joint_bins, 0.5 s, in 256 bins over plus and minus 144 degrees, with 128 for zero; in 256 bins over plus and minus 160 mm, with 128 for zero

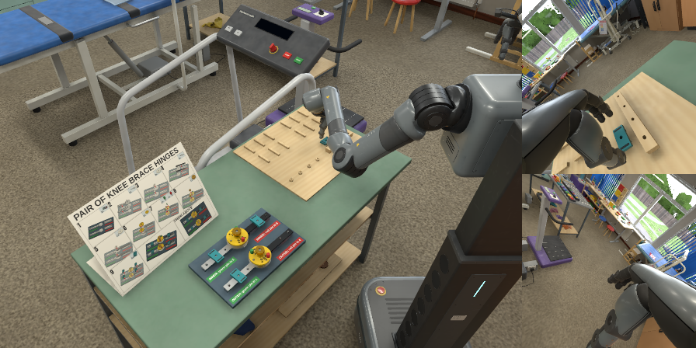R joints 86 79 -53 120 -102 99 -102, 473 -154 475, 0 -1 -100, 94 -34 0, 96, tips 17 -13 122, 29 106 123, 6 107 125, -18 107 121. L joints 4 35 4 91 61 -72 -49, 528 387 76, -1 1 -100, -71 70 1, 62, tips 17 -8 124, 27 -86 125, 6 -86 125, -13 -40 67. Torso joints 769. Base. Camera -824 679 1142, 72 -1 -70, -1 -100 0

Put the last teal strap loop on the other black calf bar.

128 128 128 128 128 128 128 255 128 128 128 128 128 128 128 128 128 128 128 128 129 127 126 124 128 130 126 164 128 128 128 128 128 128 128 128 128 128 128 128 128 128 128 128
